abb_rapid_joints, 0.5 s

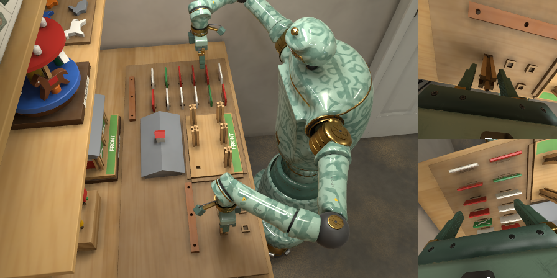R joints 130 62 -101 113 -114 121 -171, 444 -304 197, 0 0 -100, 0 100 0, 110. L joints 121 76 -108 114 130 -109 72, 437 387 96, 0 0 -100, -1 -100 0, 46. Torso joints 260. Base. Camera 540 874 1193, -7 -60 -80, -99 11 0
T_ROB_R: MoveAbsJ [130.1,62.5,-101.4,112.8,-113.9,121.2,-171.4], vmax, fine, tool0;
T_ROB_R: g_MoveTo 110.0;
T_ROB_L: MoveAbsJ [120.7,75.7,-107.7,113.6,129.5,-108.7,71.8], vmax, fine, tool0;
T_ROB_L: g_MoveTo 46.4;
Set_torso [260.3];
Set_base [0.0,0.0,0.0];

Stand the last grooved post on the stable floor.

T_ROB_L: MoveAbsJ [121.5,75.6,-107.5,113.7,130.6,-109.8,72.4], vmax, fine, tool0;
T_ROB_L: g_MoveTo 15.4;
